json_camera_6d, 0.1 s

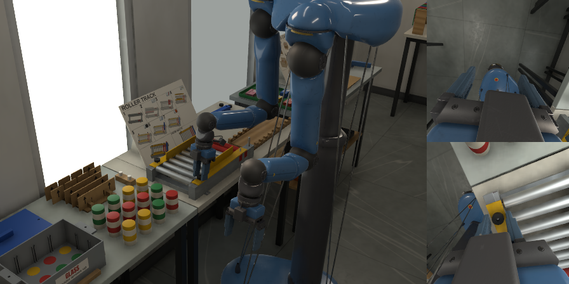R -51 131 1880, -11 92 38, -71 -34 62, 34. L 87 292 1447, -12 93 34, -77 -31 55, 94. Base. Camera 1081, 2 -88 -47
{"right": {"position": [-0.051, 0.131, 1.880], "rotation": [-0.698, 0.198, -0.688, -0.708, -0.337, 0.621], "gripper": 0.034}, "left": {"position": [0.087, 0.292, 1.447], "rotation": [-0.621, 0.199, -0.758, -0.774, -0.307, 0.554], "gripper": 0.094}, "base": [0.000, 0.000, 0.000]}

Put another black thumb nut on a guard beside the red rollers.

{"right": {"position": [-0.051, 0.121, 1.875], "rotation": [-0.698, 0.197, -0.689, -0.708, -0.338, 0.620], "gripper": 0.034}, "left": {"position": [0.087, 0.292, 1.447], "rotation": [-0.621, 0.199, -0.758, -0.774, -0.307, 0.554], "gripper": 0.094}, "base": [0.000, 0.000, 0.001]}
